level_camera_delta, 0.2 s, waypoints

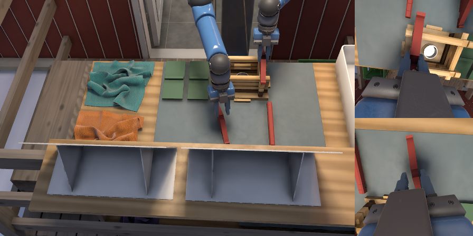R 88 1262 891, 5 97 -26, -99 0 -16, 32. L 265 1184 1096, -3 97 -26, -100 -1 8, 20. Base. Camera 1366, -6 82 57, 100 7 0

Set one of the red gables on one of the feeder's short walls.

R500511500500500501500 L500505499501499499480 B500500500
